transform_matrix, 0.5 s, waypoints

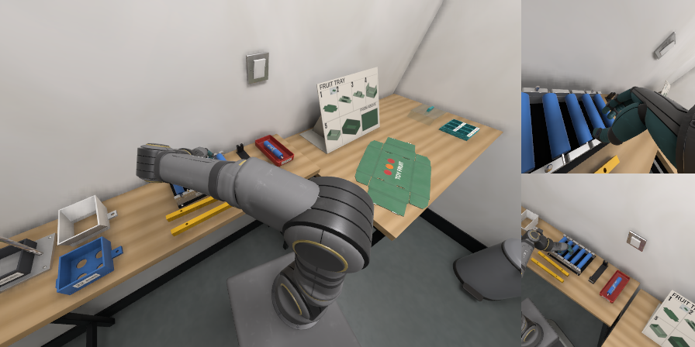R 439 167 92, 24 -3 -97, 73 -66 20, 28, tips 13 19 104, 18 60 105, 3 60 105. Camera 14 131 479, 64 -24 -73, -35 -94 0
matrix: 0.643 0.727 0.239 0.439 0.753 -0.657 -0.028 0.167 0.137 0.199 -0.971 0.092; gripper: 0.028; thumb: 0.013 0.019 0.104; index: 0.018 0.060 0.105; middle: 0.003 0.060 0.105

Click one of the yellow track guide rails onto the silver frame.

matrix: 0.081 0.959 0.272 0.386 0.996 -0.090 0.020 0.196 0.043 0.269 -0.962 0.092; gripper: 0.027; thumb: 0.013 0.020 0.104
